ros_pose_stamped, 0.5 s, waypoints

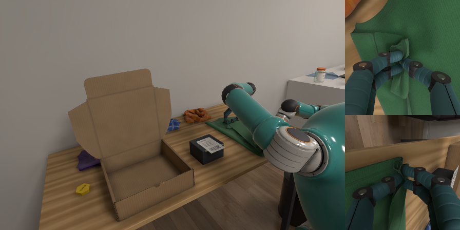R 331 21 832, 2 74 -67, 1 67 74, 0, tips 0 -8 144, 12 7 146, -12 6 145. L 630 -66 829, 37 22 -90, -46 -80 -38, 0, tips 0 7 144, 12 -8 145, -12 -7 145. Base. Camera -165 726 1362, 82 -42 -39, -49 -87 -9
right_pose: {position: {x: 0.3313, y: 0.0209, z: 0.8320}, orientation: {x: 0.009, y: 0.914, z: 0.405, w: 0.005}}
right_gripper: {position: 0.0000}
right_thumb: {thumb_x: 0.0000, thumb_y: -0.0081, thumb_z: 0.1439}
right_index: {index_x: 0.0115, index_y: 0.0074, index_z: 0.1459}
right_middle: {middle_x: -0.0115, middle_y: 0.0056, middle_z: 0.1451}
left_pose: {position: {x: 0.6297, y: -0.0664, z: 0.8288}, orientation: {x: -0.937, y: 0.270, z: -0.152, w: 0.161}}
left_gripper: {position: 0.0000}
left_thumb: {thumb_x: 0.0000, thumb_y: 0.0066, thumb_z: 0.1440}
left_index: {index_x: 0.0115, index_y: -0.0079, index_z: 0.1451}
left_middle: {middle_x: -0.0115, middle_y: -0.0069, middle_z: 0.1448}
base: {forward: 0.0000, left: 0.0000, turn_left: 0.000}

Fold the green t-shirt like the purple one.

right_pose: {position: {x: 0.3306, y: 0.0175, z: 0.8343}, orientation: {x: 0.008, y: 0.925, z: 0.379, w: 0.006}}
right_gripper: {position: 0.0375}
right_thumb: {thumb_x: 0.0000, thumb_y: -0.0284, thumb_z: 0.1453}
right_index: {index_x: 0.0115, index_y: 0.0263, index_z: 0.1464}
right_middle: {middle_x: -0.0115, middle_y: 0.0261, middle_z: 0.1464}
left_pose: {position: {x: 0.6271, y: -0.0708, z: 0.8288}, orientation: {x: -0.937, y: 0.270, z: -0.152, w: 0.161}}
left_gripper: {position: 0.0379}
left_thumb: {thumb_x: 0.0000, thumb_y: 0.0281, thumb_z: 0.1451}
left_index: {index_x: 0.0115, index_y: -0.0269, index_z: 0.1464}
left_middle: {middle_x: -0.0115, middle_y: -0.0263, middle_z: 0.1462}
base: {forward: 0.0001, left: 0.0000, turn_left: 0.000}
